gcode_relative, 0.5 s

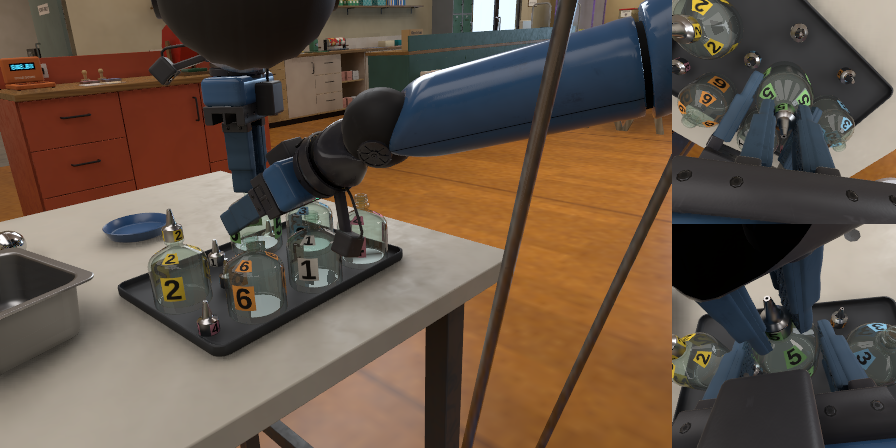R 500 168 83, 71 47 -52, 56 -83 0, 64. L 502 169 126, 0 0 -100, 83 -56 0, 21. Base. Camera -109 255 282, 90 -28 -34, -32 -95 -5

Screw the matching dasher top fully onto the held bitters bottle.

T1 G91 G1 X-1.1 Y-0.8 Z0.9 A0.0 B0.0 C0.0 S78.9
T2 G91 G1 X0.6 Y0.0 Z-1.4 A0.0 B0.0 C0.0 S0.0
